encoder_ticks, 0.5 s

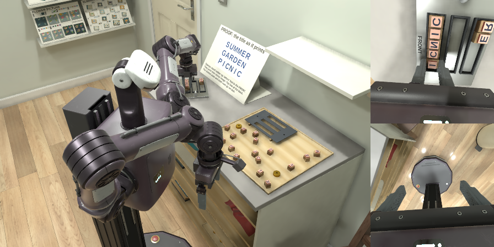R joints 160 21 -114 125 -51 54 -160, 306 -29 229, 0 0 -100, 0 -100 0, 110. L joints 54 128 -109 55 -58 44 -37, -115 770 44, 0 0 -100, 90 44 0, 23. Torso joints 625. Base. Camera 531 -653 1004, -34 71 -62, 92 40 -4
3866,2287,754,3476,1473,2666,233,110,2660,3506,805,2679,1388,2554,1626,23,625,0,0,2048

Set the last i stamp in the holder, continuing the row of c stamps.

3866,2286,755,3475,1473,2666,234,110,2671,3491,788,2664,1395,2557,1629,15,625,0,0,2048
